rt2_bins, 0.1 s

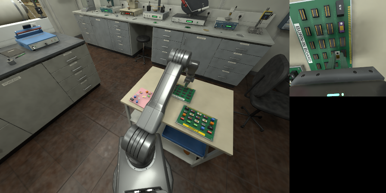R 600 -463 61, 0 0 -100, 77 -63 0, 14. Base. Camera -89 -10 737, 66 -6 -75, -9 -100 0

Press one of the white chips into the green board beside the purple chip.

0 128 128 128 128 128 128 255 128 128 128
